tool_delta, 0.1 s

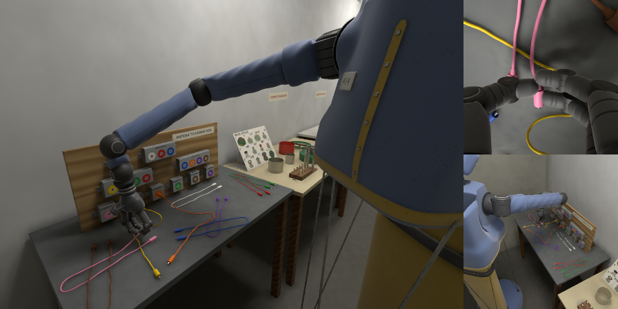R -366 579 765, 13 99 -1, -87 12 49, 0, tips 0 -15 160, 15 2 159, -15 12 160. Base. Camera 610, 0 31 95, 100 0 0

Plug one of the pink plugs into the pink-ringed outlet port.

R500500469497497477500t500513492i500492496m500487495 B500500500
